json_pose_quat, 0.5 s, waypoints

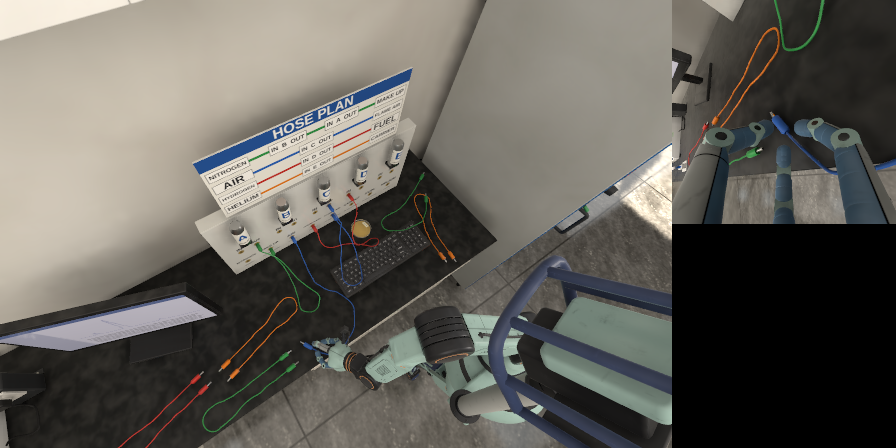R 287 497 46, 65 39 -65, -55 -34 -76, 29, tips 0 -22 146, 19 11 147, -20 11 147. Base. Camera 164 519 1216, 39 -25 -89, -53 -85 1
{"arm": {"position": [0.287, 0.497, 0.046], "rotation": [0.364, -0.792, 0.445, -0.207], "gripper": 0.029, "thumb": [0.000, -0.022, 0.146], "index": [0.019, 0.011, 0.147], "middle": [-0.020, 0.011, 0.147]}, "base": [0.000, 0.000, 0.000]}

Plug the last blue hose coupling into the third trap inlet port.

{"arm": {"position": [0.308, 0.526, 0.027]}}
